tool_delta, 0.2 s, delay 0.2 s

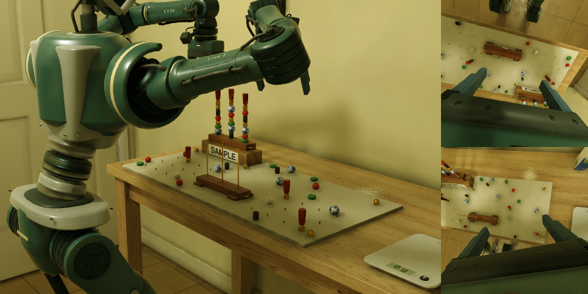R 151 242 1438, 26 87 43, 86 0 -51, 110. L -42 271 1678, 0 100 0, -63 0 77, 110. Base. Camera 590, 0 26 96, 100 1 0

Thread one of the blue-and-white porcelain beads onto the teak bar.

R483500528 L500500533 B500500500
